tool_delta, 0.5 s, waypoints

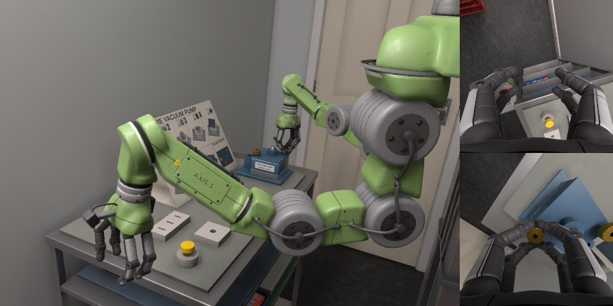R 248 523 1430, -1 100 0, -96 -1 -29, 2, tips 19 -10 145, 18 8 145, -18 3 145, -18 -3 144. L -184 467 601, -20 98 -1, -72 -14 68, 59, tips 18 38 147, 18 -38 147, -18 -38 147, -18 38 147. Base. Camera 644, 2 36 93, 100 -5 0

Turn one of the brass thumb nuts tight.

R502498499501500630498t499508496i500487493m500487494r500511494 L500499500500500500501t500500500i500500500m500500500r500500500 B500500500
